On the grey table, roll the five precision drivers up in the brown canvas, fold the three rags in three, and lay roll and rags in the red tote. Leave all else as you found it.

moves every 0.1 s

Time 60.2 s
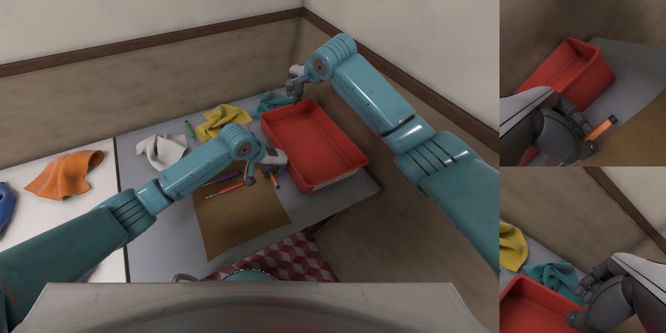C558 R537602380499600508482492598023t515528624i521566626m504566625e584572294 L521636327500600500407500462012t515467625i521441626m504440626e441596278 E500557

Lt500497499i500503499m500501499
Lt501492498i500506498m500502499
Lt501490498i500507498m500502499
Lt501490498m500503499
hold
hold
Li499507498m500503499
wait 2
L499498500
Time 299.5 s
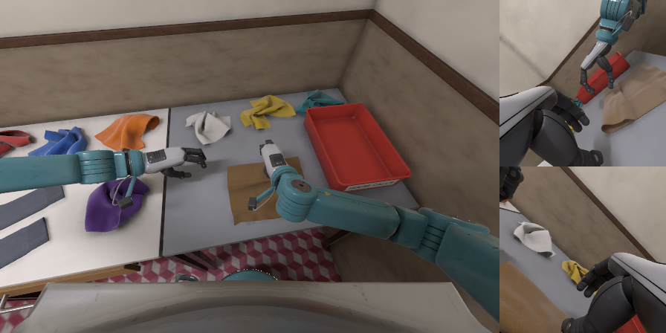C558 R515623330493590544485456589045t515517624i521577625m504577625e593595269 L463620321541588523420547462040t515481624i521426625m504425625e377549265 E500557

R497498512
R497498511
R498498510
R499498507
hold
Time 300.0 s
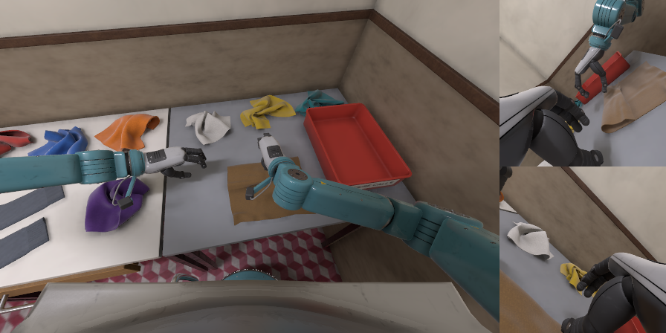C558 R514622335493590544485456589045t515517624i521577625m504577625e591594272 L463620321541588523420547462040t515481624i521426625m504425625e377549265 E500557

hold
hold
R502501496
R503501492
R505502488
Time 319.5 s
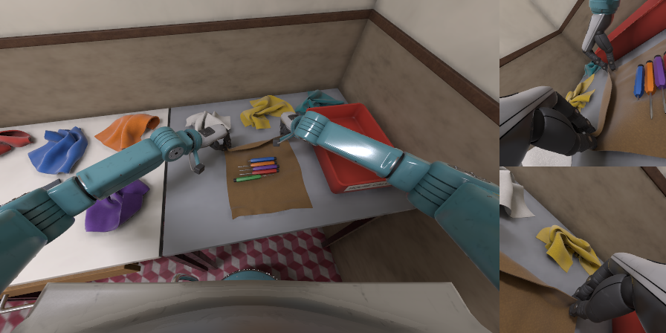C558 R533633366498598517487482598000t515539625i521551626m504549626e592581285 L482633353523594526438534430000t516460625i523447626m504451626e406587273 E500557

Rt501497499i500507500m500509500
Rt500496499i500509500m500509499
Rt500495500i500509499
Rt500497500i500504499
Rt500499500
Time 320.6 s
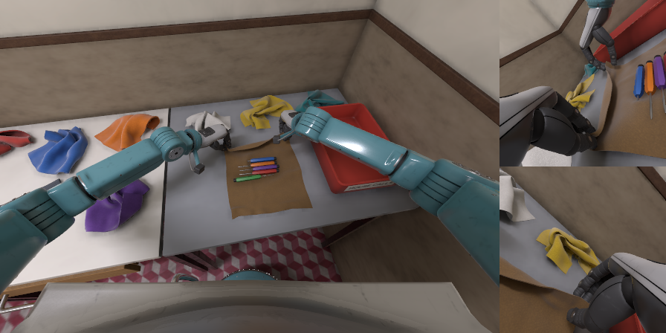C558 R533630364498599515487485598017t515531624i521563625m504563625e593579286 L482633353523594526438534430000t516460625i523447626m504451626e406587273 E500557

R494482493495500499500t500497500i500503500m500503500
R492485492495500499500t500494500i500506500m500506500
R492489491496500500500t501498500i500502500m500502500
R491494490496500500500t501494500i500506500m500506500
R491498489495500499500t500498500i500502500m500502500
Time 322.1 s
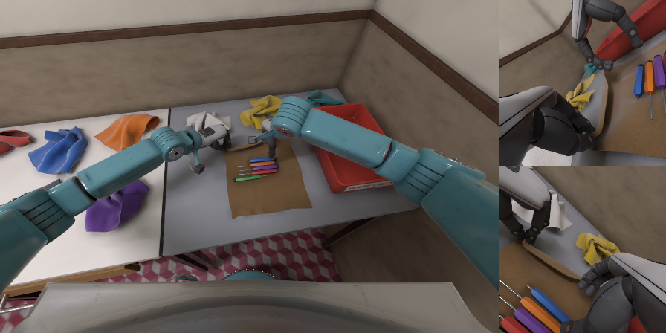C558 R518625344501599490485510598051t515514624i521580625m504580625e585578290 L482633353523594526438534430000t516460625i523447626m504451626e406587273 E500557

R493514490496500499500
R494516492496500499500
R496516495497500500500
R499514499498500500500
R500512500498500500500
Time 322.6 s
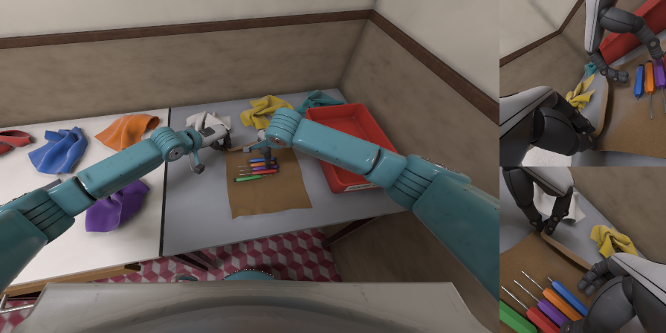C558 R515633341502599484486516598051t515514624i521580625m504580625e582581289 L482633353523594526438534430000t516460625i523447626m504451626e406587273 E500557

R500510500t500499500i500502500m500502500
R500506499502500500500
R500502498504500500500t500498500i500502500
R501501497504500501500t500498500i500502500m500502500
R501502497505500501500t500497500i500502500m500502500
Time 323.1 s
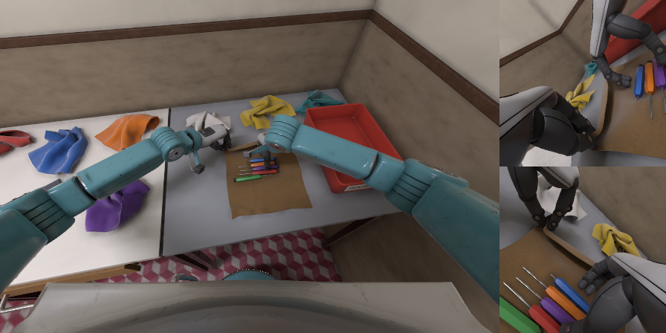C558 R515635340502599487485513598054t515512624i521582625m504582625e583583288 L482633353523594526438535430000t516460625i523447626m504451626e406587273 E500557

R501503497505500500500t501495500i500503500m500503500
R501505496505500500500m500502500
R502505496505500501500t501495500i500503500m500503500
R502506496505500501500
R502507497505500500500t501498501i500503500m500503500
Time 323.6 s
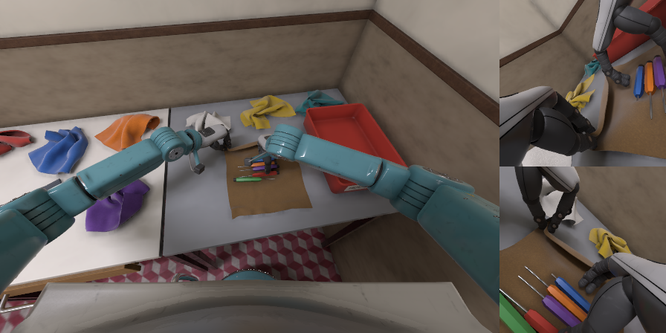C558 R515635339500600495485504599067t515503624i521585625m504586625e585584286 L482633353523594526438535430000t516460625i523447626m504451626e406587273 E500557

R502508497504500500500t501499501i500503500m500503500
R502508497503500500500i500503500m500503500
R503509498503500500500t501505501
Rt501509501
R502508499t501511501
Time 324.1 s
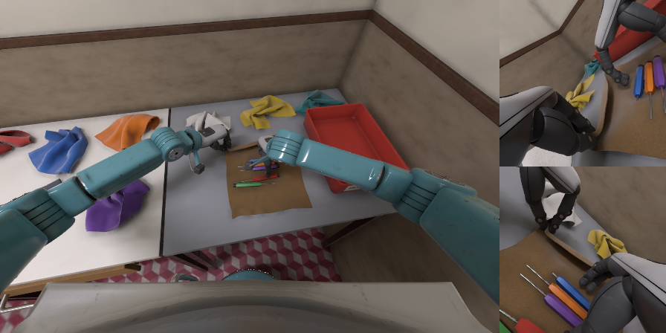C558 R515635339500600498485502599078t515496624i521589625m504589625e586585285 L482633354523594526438535430000t516460625i523447626m504451626e406587274 E500557

Rt501512501
Rt501513501
Rt502514501
Rt502515501
Rt502515501
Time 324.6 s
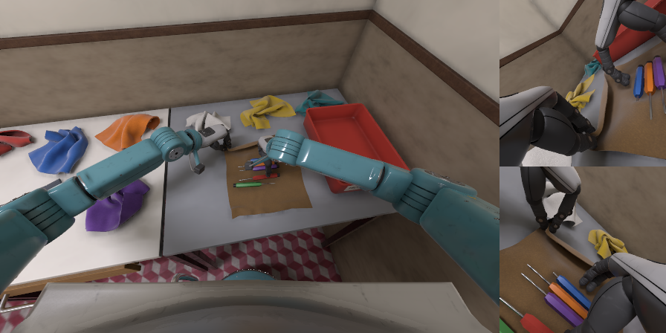C558 R515635338500600498485502599074t514500624i521589625m504589625e586585285 L482633354523594526438535430000t516460625i523447626m504451626e406587274 E500557

Rt502516501
Rt502512500
hold
Rt502508500
hold
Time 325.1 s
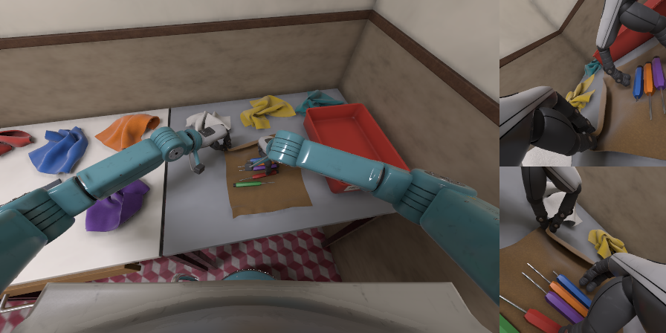C558 R515635338500600499485501599067t515507624i521589625m504589625e586585285 L482633354523594526438535430000t516460625i523447626m504451626e406587274 E500557

Rt502507501
Rt502506501
hold
Rt503505501
hold
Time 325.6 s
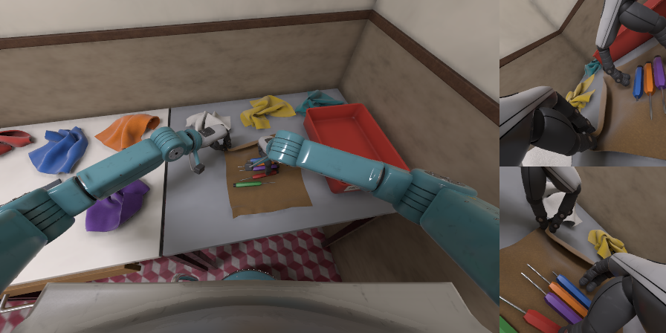C558 R515635338500600499485501599067t515507625i521589625m504589625e587585284 L482633354523594526438535430000t516460625i523447626m504451626e406587273 E500557

hold
Rt503504500
hold
hold
Rt502503500
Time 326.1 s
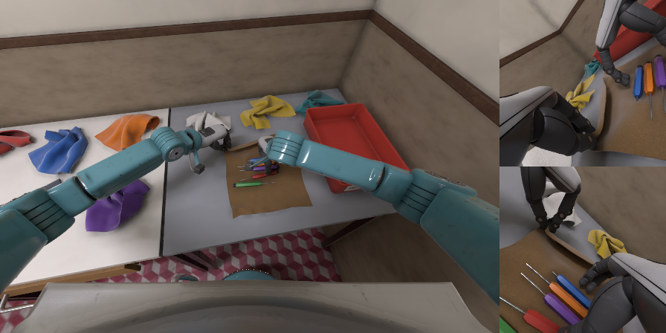C558 R515635338500600499485501599068t515506624i521589625m504589625e587585284 L482633353523594526438535430000t516460625i523447626m504451626e406587273 E500557

hold
hold
Rm500499500
R501504500500501500500t502502501m500501500e501499501
R501501500498500500500t502501501i500501500
R501498501497500499500t502500501
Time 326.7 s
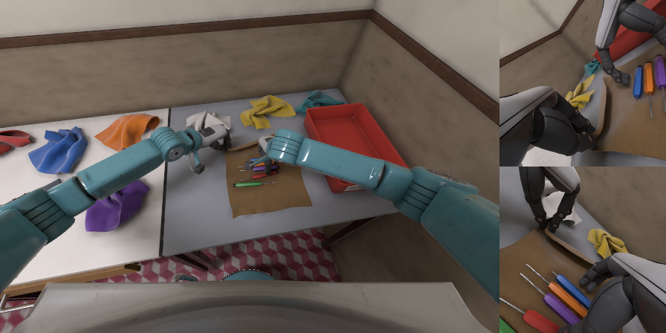C558 R515635338500600497485503599068t516506625i521589625m504589625e587584285 L482633353523594526438534430000t516460625i523447626m504451626e406587273 E500557

R500496501497500499500t502502500i500499500m500499500
R499497502497500500500t501501500
R499499504497500500500t499501500i500497500m500497500
R500501505497500499500t498501500m500499500
R500501505497500499500t498504500i500496500m500498500
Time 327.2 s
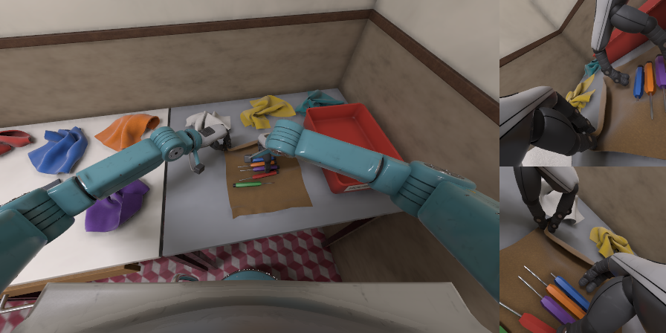C558 R515634339501600491485509598065t517508625i521587625m504588625e585583287 L482633353523594526438534430000t516460625i523447626m504451626e406587273 E500557

R500502503500500500500t499499499i500499500m500499500
R499504501502500501500t500503500i500496500m500497500
R500505499503500501500t500498500i500501500m500499500
R500505500503500500500t499500500i499500500
R500503500503500500500i500501500m500499500
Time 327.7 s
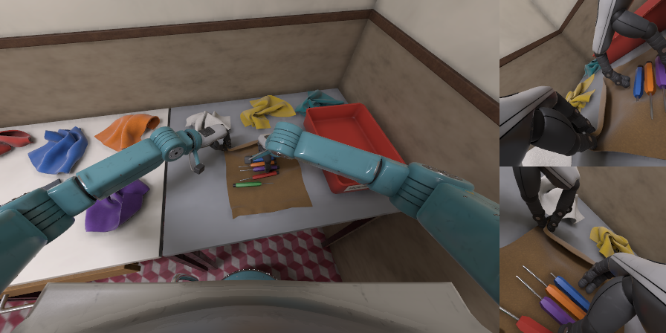C558 R515635340501600493485507599061t516509625i521585625m504586625e585583286 L482633353523594526438534430000t516460625i523447626m504451626e406587273 E500557

R500502501503500500500t500499500m500499500
R500502501503500501500t500504500i500497500m500498500
R500502501503500501500t500502500i500498500m500498500
R500501500503500500500m500499500
R500501500502500500500t500505500i500497500m500498500
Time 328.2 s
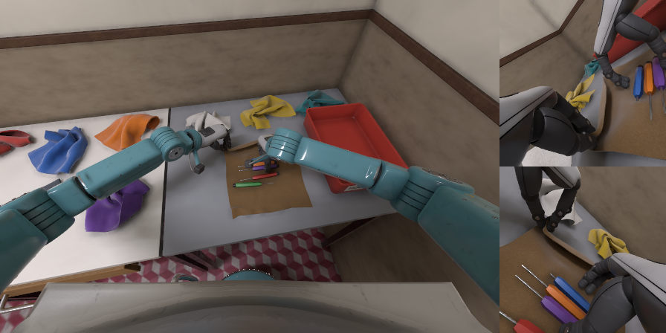C558 R515636341500600499485501599058t515511625i521583625m504584625e585585285 L482633353523594526438534430000t516460625i523447626m504451626e406587273 E500557

Rt500500499i500499500m500499500
Rt500499500
Rt500498500i500501500
hold
Rt500503500i500498500m500497500
R500500499501500500500t500504500m500499500
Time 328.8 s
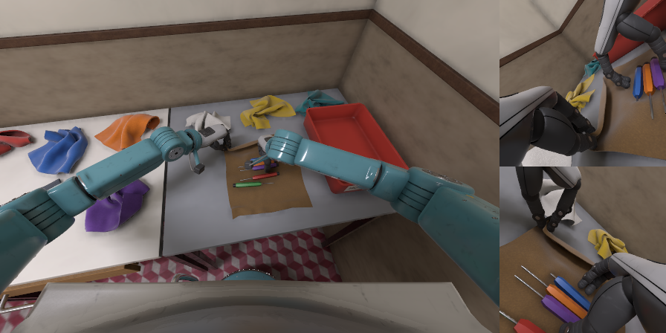C558 R515636341500600499485501599055t515512624i521581625m504582625e586585285 L482633353523594526438534430000t516460625i523447626m504451626e406587273 E500557

R500500498502500500500t500502500m500498500
R501501497t500501500
R501501498501500500500t500504500i500497500m500498500
R500500499i500495500m500495500
Rt500503500i500498500m500499500
